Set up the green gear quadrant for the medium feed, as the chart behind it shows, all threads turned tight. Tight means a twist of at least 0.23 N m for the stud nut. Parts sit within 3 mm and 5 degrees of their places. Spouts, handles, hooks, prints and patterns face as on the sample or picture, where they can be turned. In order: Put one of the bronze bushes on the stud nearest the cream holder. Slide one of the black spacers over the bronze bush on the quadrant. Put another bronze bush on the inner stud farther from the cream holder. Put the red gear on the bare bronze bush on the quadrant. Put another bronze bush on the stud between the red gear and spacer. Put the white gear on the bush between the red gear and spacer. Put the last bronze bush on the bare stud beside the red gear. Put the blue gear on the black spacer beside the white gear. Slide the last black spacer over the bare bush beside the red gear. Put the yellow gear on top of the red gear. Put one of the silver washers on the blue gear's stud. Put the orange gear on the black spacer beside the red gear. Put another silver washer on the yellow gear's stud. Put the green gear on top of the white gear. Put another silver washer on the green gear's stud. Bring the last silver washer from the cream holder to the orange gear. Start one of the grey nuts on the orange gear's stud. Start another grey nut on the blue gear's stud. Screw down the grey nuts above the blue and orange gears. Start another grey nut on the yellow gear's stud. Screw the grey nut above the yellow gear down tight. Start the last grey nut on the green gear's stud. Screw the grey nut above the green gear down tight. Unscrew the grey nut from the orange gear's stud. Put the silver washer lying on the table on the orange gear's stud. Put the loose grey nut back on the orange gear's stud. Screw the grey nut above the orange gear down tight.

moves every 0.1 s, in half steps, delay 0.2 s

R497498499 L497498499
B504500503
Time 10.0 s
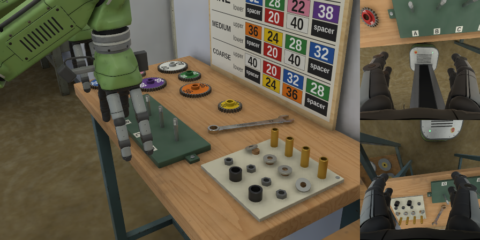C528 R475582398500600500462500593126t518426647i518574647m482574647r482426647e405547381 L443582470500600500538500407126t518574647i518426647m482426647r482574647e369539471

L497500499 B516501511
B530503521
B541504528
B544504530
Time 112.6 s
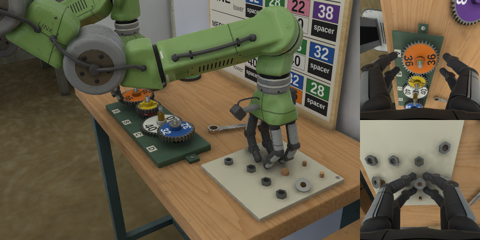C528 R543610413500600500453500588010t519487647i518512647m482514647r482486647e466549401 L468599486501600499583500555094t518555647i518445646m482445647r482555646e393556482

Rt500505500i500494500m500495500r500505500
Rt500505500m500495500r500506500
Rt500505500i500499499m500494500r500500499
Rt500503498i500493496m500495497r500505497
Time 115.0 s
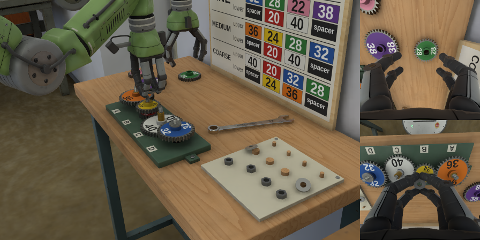C528 R478593469501600499453501588000t519493646i518505647m482506646r482493646e434553410 L503599538499600499592501540077t518547646i518454646m482454647r482547646e433535507

L502520503502500499500
R499502498 L497520499
L499514498
R500502500 L499510498
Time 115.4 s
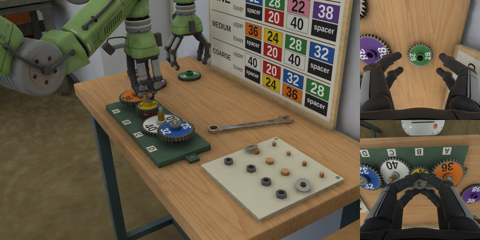C528 R477594470500600500453500588000t519493646i518505647m482506646r482493646e434554410 L504603540500600500592501539077t518547646i518454646m482454647r482547646e434533508

hold
R499500498 L498502497
hold
L496498498
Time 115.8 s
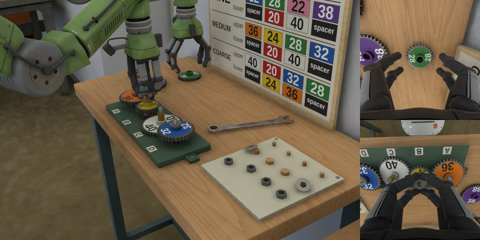C528 R477595470500600500453500588000t519493646i518505647m482506646r482493646e434554410 L505605540500600500592500539077t518547646i518454646m482454647r482547646e435534508

hold
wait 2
R499500498
hold
R501500497
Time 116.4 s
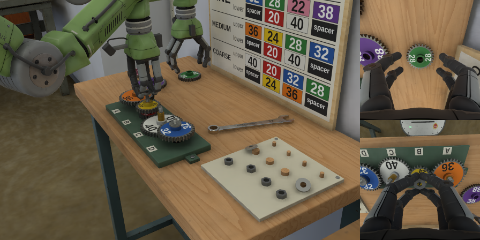C528 R477595470500600500453500588000t519493646i518505647m482506646r482493646e434554410 L504605540500600500592500539077t518547646i518454646m482454647r482547646e434534508

hold
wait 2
R497500499 L499504498500502500500
R496504500 L497512499
R496506500 L497520499
